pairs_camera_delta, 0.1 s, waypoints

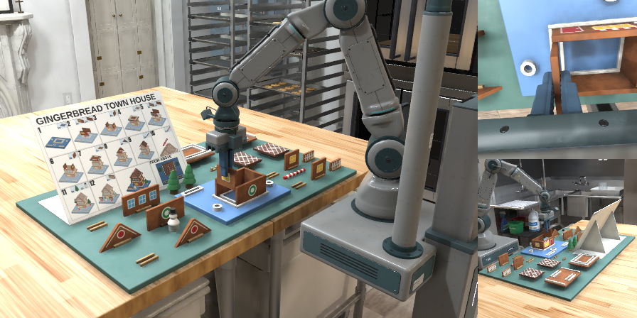R -34 33 1322, -1 93 37, 69 -26 67, 8. Base. Camera 1547, 0 -93 -37

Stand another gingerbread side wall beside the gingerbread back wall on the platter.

position x=+0 y=+27 z=+11 rotation rx=-0.2 ry=-0.1 rz=-0.1 grip=+1 | base forward=+1 left=+0 turn_left=+0.0
